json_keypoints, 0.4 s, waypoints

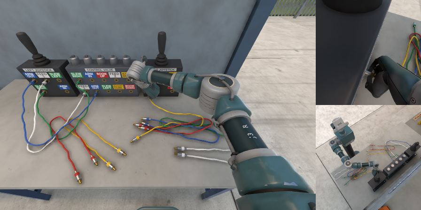R 674 53 39, 40 34 -85, 0 -93 -37, 0, tips 14 39 105, 18 63 109, 6 45 63, -10 43 56, -22 42 51. Base. Head 0 47. Camera 132 -2 522, 68 0 -73, 0 -100 0
{"arm": {"points": [625.8, 12.3, 140.6, 673.6, 62.6, 42.2, 673.6, 44.1, 34.8], "thumb": [14.1, 39.2, 104.8], "index": [17.5, 63.2, 108.8], "middle": [6.2, 44.8, 62.8], "ring": [-10.5, 43.0, 56.1], "little": [-22.0, 41.6, 50.7]}, "base": [0.0, 0.0, 0.000], "head": [0.000, 0.821]}

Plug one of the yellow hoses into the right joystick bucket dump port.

{"arm": {"points": [622.9, 11.4, 143.7, 670.7, 64.8, 46.6, 670.9, 40.7, 36.9], "thumb": [17.9, 29.1, 106.7], "index": [17.7, 64.7, 107.2], "middle": [6.2, 42.7, 72.5], "ring": [-10.4, 40.4, 63.6], "little": [-21.0, 39.5, 57.6]}, "base": [-0.1, 0.0, 0.000]}
